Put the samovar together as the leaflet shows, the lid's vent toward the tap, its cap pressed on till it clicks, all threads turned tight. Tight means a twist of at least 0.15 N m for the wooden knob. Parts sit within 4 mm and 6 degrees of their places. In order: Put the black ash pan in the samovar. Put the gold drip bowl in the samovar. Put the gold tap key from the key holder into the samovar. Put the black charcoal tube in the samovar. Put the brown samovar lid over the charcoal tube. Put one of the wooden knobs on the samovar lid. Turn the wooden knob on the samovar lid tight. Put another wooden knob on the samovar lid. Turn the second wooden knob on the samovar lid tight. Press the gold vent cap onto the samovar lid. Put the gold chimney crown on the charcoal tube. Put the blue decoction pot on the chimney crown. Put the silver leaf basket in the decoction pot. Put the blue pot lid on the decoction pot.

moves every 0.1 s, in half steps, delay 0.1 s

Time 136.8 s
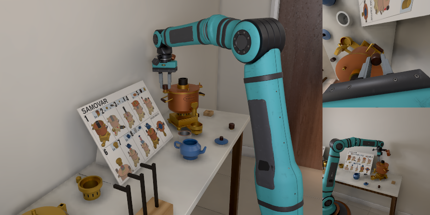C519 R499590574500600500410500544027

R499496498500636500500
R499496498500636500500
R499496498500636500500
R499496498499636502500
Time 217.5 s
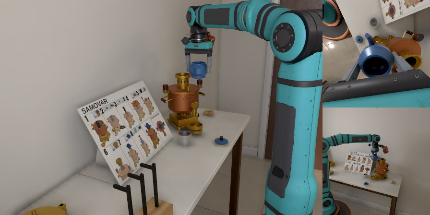C519 R533564561500600499427501568086

R432478633500574500500
R432494620500564500500
R439508599502552501500
R460522564502534501500
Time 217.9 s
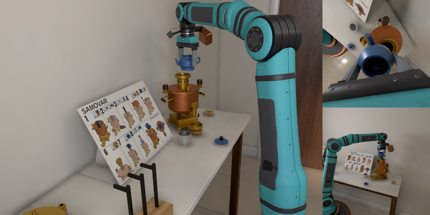C519 R522564580500600499455501589086

R478528533502518501500
R493522511
R499512502
R501504498
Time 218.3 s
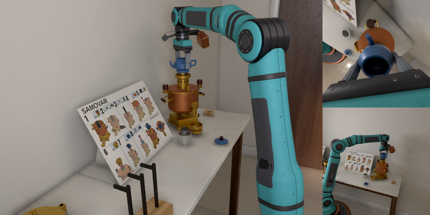C519 R521568583500600500460500592086

hold
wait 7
R499496496
hold
hold
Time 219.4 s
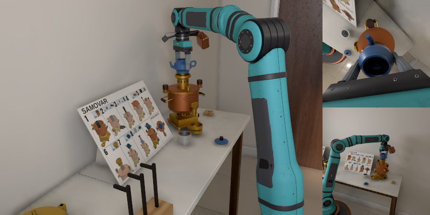C519 R521568583500600500460500592086

R501500496500502500500
R501506496
R501512496
R501514496
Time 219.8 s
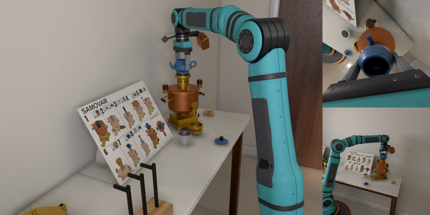C519 R521570583500600499461501592086

R501514498
R501514498
R501510498
hold
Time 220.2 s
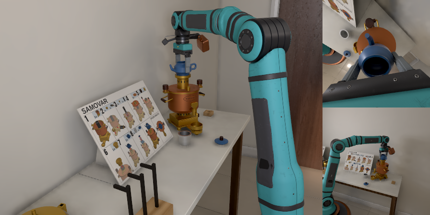C519 R521573583500600499461501592086

hold
hold
R499498496500500500514
hold
hold
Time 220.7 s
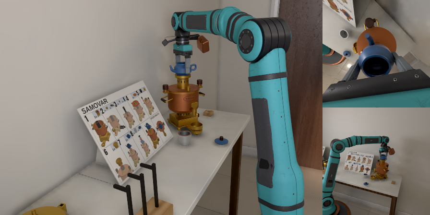C519 R521573583500600499461501592100

R501496498
hold
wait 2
R501480496
R501460496
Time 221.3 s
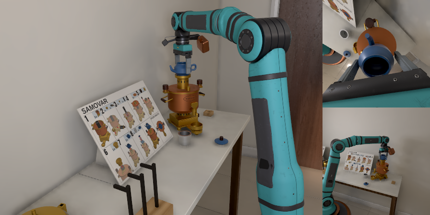C519 R521572583500600499461501592100

R501430496
R500412492500500500496
R499412460500504500500
R497428422500508500496
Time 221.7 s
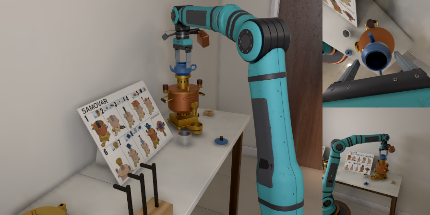C519 R521561582500600499461501592096

R495460382500514500500
R495494362500516500496
R494538364500516500500
R495574376500514500500
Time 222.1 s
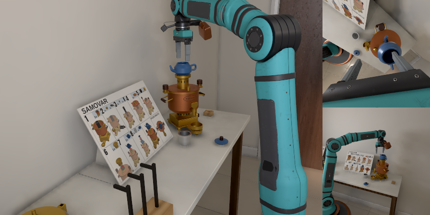C519 R520558562500600500469500595088

R496604395500512500500
R496622410500510500496
R497630420500508500500
R497634427500508500500
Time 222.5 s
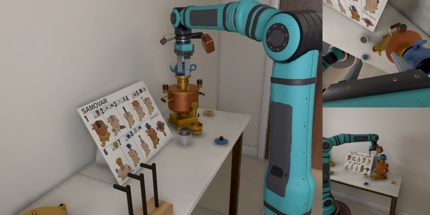C519 R519573548500600500474500597084

R498636431500508500500
R498638433500508500497
R499638435
R500638440500506500500
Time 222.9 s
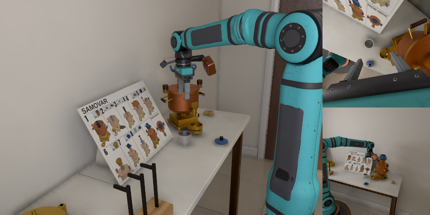C519 R519599536501600500479500598081

R499632452
R499622466502504501500
R500596484
R500568492
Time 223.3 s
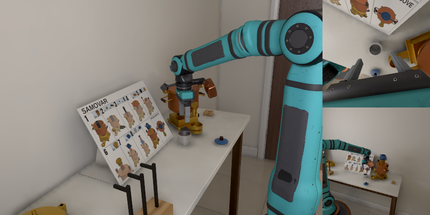C519 R518618530501600500481500598081

R501538496
hold
hold
hold
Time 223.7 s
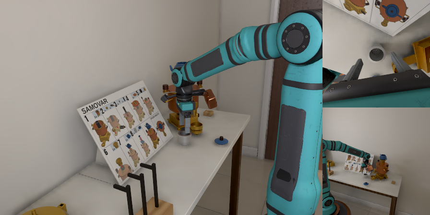C519 R518625529500600500481500598081

R501498498
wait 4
R502498501
hold
hold
hold
